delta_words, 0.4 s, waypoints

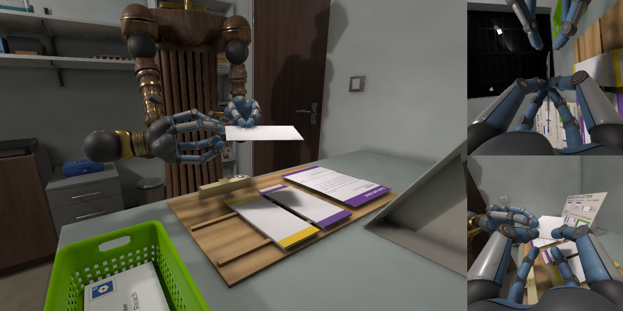R -51 106 613, 96 -4 28, 19 83 -52, 41, tips 0 -30 179, 30 0 179, 0 30 179, -31 0 179. L 35 91 674, 4 16 -99, -72 69 8, 8, tips 0 20 174, 7 3 176, -4 -7 176, -16 4 171. Base. Camera 330, -1 26 96, 100 2 0

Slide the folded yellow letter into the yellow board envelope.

R right 32 down 2 away 13 tipaway 2 ccw 2 tipleft 2 close 15t500507500i492500500m500491500r508500500 L right 0 close 8t500498499i486497491m504514491r502494499 B500500500
